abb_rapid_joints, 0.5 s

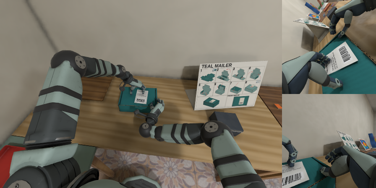R joints 79 -7 49 82 -32 98 -31, 557 94 94, 80 38 -46, 58 -68 46, 25, tips 13 20 105, 18 58 105, 3 58 105, -10 58 102. L joints 116 25 11 74 -16 -32 -68, 596 225 88, -2 3 -100, -52 86 3, 66, tips 13 0 105, 18 -78 105, 3 -79 105, -10 -79 102. Torso joints 724. Base. Head 20 49. Camera 128 27 655, 62 23 -75, 34 -94 0
T_ROB_R: MoveAbsJ [78.6,-7.3,48.6,82.4,-32.5,97.8,-31.1], vmax, fine, tool0;
T_ROB_R: g_MoveTo 25.2;
T_ROB_R: Set_thumb [12.8,20.4,104.6];
T_ROB_R: Set_index [17.5,58.3,105.5];
T_ROB_R: Set_middle [3.3,58.0,105.0];
T_ROB_R: Set_ring [-10.4,58.4,102.1];
T_ROB_L: MoveAbsJ [115.9,24.6,11.4,74.0,-15.9,-32.1,-68.4], vmax, fine, tool0;
T_ROB_L: g_MoveTo 65.6;
T_ROB_L: Set_thumb [12.8,-0.5,104.9];
T_ROB_L: Set_index [17.6,-78.2,105.4];
T_ROB_L: Set_middle [3.5,-79.2,104.6];
T_ROB_L: Set_ring [-10.3,-79.0,102.2];
Set_torso [723.9];
Set_base [0.0,0.0,0.0];
Set_head [20.1,48.6];

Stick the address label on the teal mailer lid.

T_ROB_R: MoveAbsJ [76.7,-8.0,47.7,79.8,-32.2,96.6,-30.2], vmax, fine, tool0;
T_ROB_R: Set_thumb [11.3,19.9,105.0];
T_ROB_R: Set_middle [2.7,57.9,104.9];
T_ROB_L: MoveAbsJ [115.2,24.3,11.3,73.1,-15.5,-32.7,-68.1], vmax, fine, tool0;
T_ROB_L: g_MoveTo 64.4;
T_ROB_L: Set_thumb [13.1,0.3,104.8];
T_ROB_L: Set_index [17.6,-78.0,105.4];
T_ROB_L: Set_middle [2.8,-75.9,106.0];
T_ROB_L: Set_ring [-10.3,-79.2,102.2];
Set_base [0.0,0.1,0.0];
Set_head [19.9,48.6];
